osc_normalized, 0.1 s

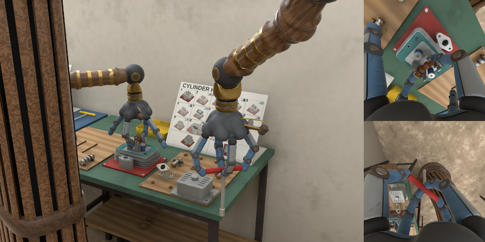R 315 -352 238, 0 0 -100, -91 42 0, 103, tips 0 -61 178, 14 0 178, 0 61 178, -13 0 178. L 407 260 87, 0 0 -100, -92 -39 0, 62, tips 0 40 178, 132 0 169, 0 -42 178, -135 0 166. Base. Camera -448 -1131 807, 58 73 -36, 79 -62 0

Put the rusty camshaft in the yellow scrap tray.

[0.000, 0.000, 0.000, 0.000, 0.000, 0.000, 0.10, 0.000, 0.000, 0.000, 0.000, 0.000, 0.000, 0.000, 0.000, 0.000, 0.000, 0.000, 0.000, 0.000, 0.000, 0.072, 0.000, 0.000, 0.000, 0.51, 0.000, 0.000, 0.000, -0.020, 0.000, 0.012, 0.000, 0.000, 0.000, 0.015, 0.000, 0.008, 0.000, 0.000, 0.000]
